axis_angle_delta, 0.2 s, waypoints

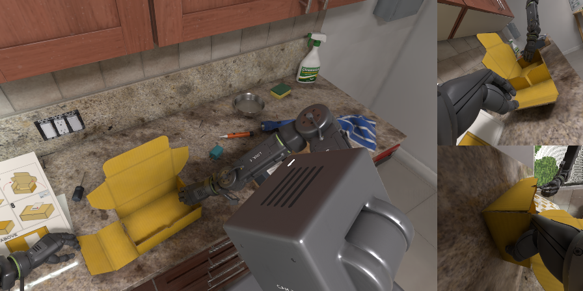R 527 -90 30, 65 1 -76, -3 100 -1, 3, tips 7 33 102, 14 49 104, 3 49 104, -11 50 102, -23 50 92. L 511 280 93, 3 -44 -90, -40 82 -41, 9, tips 13 -28 104, 18 -50 105, 4 -50 105, -11 -49 102, -23 -50 92. Base. Camera 43 165 868, 55 -42 -73, -57 -82 4

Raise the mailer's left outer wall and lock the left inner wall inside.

right position: 0.3 0.0 -0.7; rotation: -0.07 0.86 -0.51 0.2; gripper: 0.0; thumb: 1.0 3.1 -1.9; index: 0.3 -1.7 -0.8; middle: 0.0 -0.9 -0.4; ring: 0.1 -0.4 -0.1; little: 0.1 -0.2 -0.1
left position: 0.0 1.7 -5.3; rotation: -0.86 0.26 0.44 10.7; gripper: 0.0; thumb: 0.0 -0.5 0.0; index: 0.0 0.5 0.0; middle: 0.0 0.5 0.0; ring: 0.0 0.5 0.0; little: 0.0 0.6 0.0
base: 0.0 0.0 0.0
